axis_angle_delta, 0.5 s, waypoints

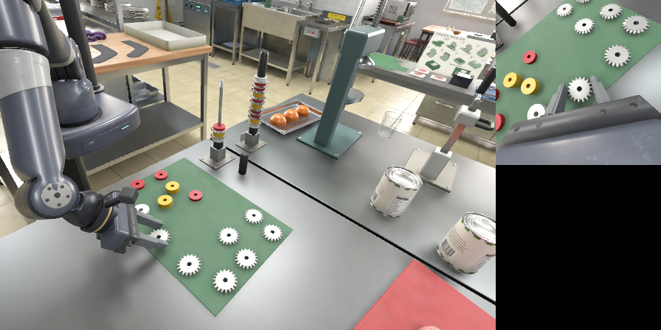R 558 -164 17, 43 56 -71, 79 -61 0, 47. Base. Camera 859 -420 512, -32 73 -61, 87 48 11

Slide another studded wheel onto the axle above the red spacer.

position: -1.1 8.0 12.7; gripper: 4.3
base: 0.0 0.0 0.0
